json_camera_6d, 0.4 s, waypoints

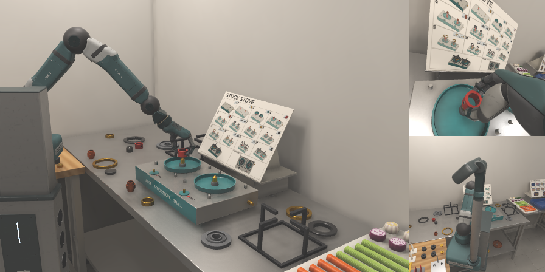R -89 62 1700, 4 88 48, 98 6 -19, 35, tips 15 21 124, 23 72 125, 6 71 125. Base. Camera 695, 1 -96 -29
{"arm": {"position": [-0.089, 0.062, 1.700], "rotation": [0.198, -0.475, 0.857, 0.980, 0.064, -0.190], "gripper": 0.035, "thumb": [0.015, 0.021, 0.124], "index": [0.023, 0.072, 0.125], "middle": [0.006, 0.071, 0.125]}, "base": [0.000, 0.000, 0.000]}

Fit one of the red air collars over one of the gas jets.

{"arm": {"position": [-0.090, 0.069, 1.702], "rotation": [0.214, -0.484, 0.848, 0.976, 0.070, -0.206], "gripper": 0.021, "thumb": [0.017, 0.034, 0.122], "index": [0.023, 0.065, 0.124], "middle": [0.006, 0.064, 0.123]}, "base": [0.000, 0.000, 0.000]}
